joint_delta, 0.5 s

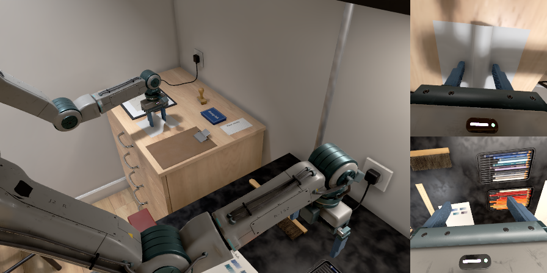R joints 42 23 65 17 -109 -10, 684 -464 160, 0 0 -100, 0 -100 0, 110. L joints 32 15 61 12 -94 -91, 659 390 13, 0 0 -100, -100 -10 0, 54. Torso joints 820. Camera 275 -703 769, 40 69 -60, 85 -53 -5

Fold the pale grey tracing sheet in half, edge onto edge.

R500500501500499500500 L499505533506469505473
